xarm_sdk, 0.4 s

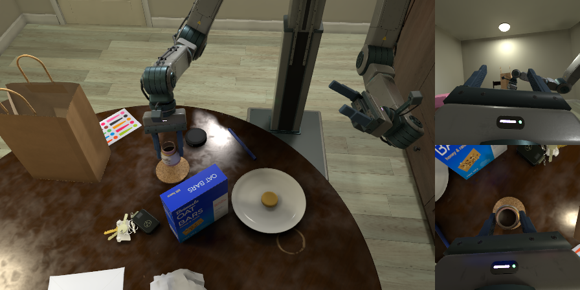R 672 -421 74, 41 9 -91, 20 -98 0, 51. L 632 2 275, 0 -87 50, -98 -9 -16, 90. Camera 1231 -203 820, -62 -9 -78, -11 99 -3
right.set_servo_cartesian([672.3, -420.5, 73.9, -179.8, -24.9, 11.6])
right.set_gripper_position(394)
left.set_servo_cartesian([631.9, 2.4, 275.2, -17.9, -58.4, 110.7])
left.set_gripper_position(699)

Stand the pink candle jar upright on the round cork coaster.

right.set_servo_cartesian([672.4, -419.9, 39.0, -180.1, -25.1, 11.7])
right.set_gripper_position(356)
left.set_servo_cartesian([631.5, 2.9, 275.3, -17.8, -58.3, 110.7])
